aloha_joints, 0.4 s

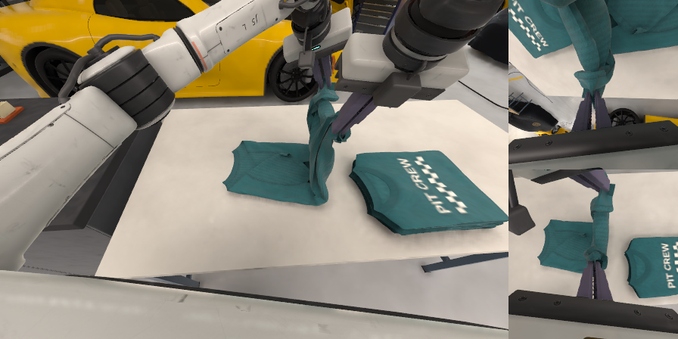R joints 109 41 -80 117 92 -96 78, 450 -142 284, 37 3 -93, -3 -100 -5, 3. L joints 93 -5 -68 51 -108 70 53, 653 -143 282, 45 -45 -77, 14 89 -43, 8. Torso joints 342. Base. Head 6 52. Camera 145 7 504, 62 6 -78, 10 -100 0
[1.623, -0.086, -1.191, 0.898, -1.893, 1.216, 0.931, 0.06, 1.900, 0.724, -1.400, 2.037, 1.604, -1.679, 1.357, 0.03, 0.342, 0.000, 0.000, 0.000, 0.099, 0.901]

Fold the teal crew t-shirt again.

[1.561, 0.058, -1.179, 1.046, -1.871, 1.213, 0.912, 0.05, 1.874, 0.586, -1.424, 1.984, 1.587, -1.670, 1.440, 0.02, 0.342, 0.000, 0.000, 0.000, 0.100, 0.901]
